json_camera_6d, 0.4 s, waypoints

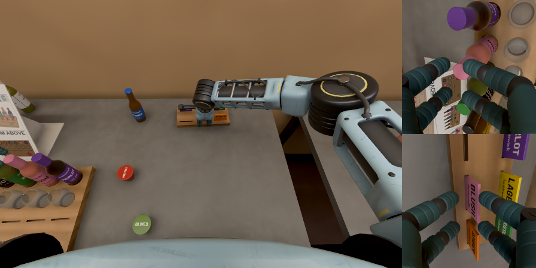R 11 -73 721, -1 18 98, -3 -98 18, 19, tips 19 -18 131, 19 18 131, -19 18 131, -19 -18 131. L -510 71 426, 0 17 99, 1 98 -17, 12, tips 18 2 128, 19 -27 131, -19 -27 131, -19 0 125. Base. Head 0 57. Camera 1467, 0 -54 -84
{"right": {"position": [0.011, -0.073, 0.721], "rotation": [-0.999, 0.030, -0.020, -0.033, -0.983, 0.179], "gripper": 0.019, "thumb": [0.019, -0.018, 0.131], "index": [0.019, 0.018, 0.131], "middle": [-0.019, 0.018, 0.131], "ring": [-0.019, -0.018, 0.131]}, "left": {"position": [-0.510, 0.071, 0.426], "rotation": [1.000, -0.005, 0.000, 0.005, 0.985, -0.172], "gripper": 0.012, "thumb": [0.018, 0.002, 0.128], "index": [0.019, -0.027, 0.131], "middle": [-0.019, -0.027, 0.131], "ring": [-0.019, 0.000, 0.125]}, "base": [0.000, 0.000, 0.000], "head": [0.002, 0.999]}

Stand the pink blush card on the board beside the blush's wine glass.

{"right": {"position": [0.011, -0.072, 0.724], "rotation": [-0.999, 0.037, -0.027, -0.041, -0.985, 0.170], "gripper": 0.019, "thumb": [0.019, -0.015, 0.132], "index": [0.019, 0.019, 0.131], "middle": [-0.019, 0.019, 0.131], "ring": [-0.019, -0.017, 0.131]}, "left": {"position": [-0.510, 0.070, 0.426], "rotation": [1.000, -0.005, -0.001, 0.005, 0.985, -0.172], "gripper": 0.012, "thumb": [0.018, 0.002, 0.128], "index": [0.019, -0.027, 0.132], "middle": [-0.019, -0.026, 0.132], "ring": [-0.019, 0.001, 0.126]}, "base": [0.000, 0.000, 0.000], "head": [0.003, 0.999]}
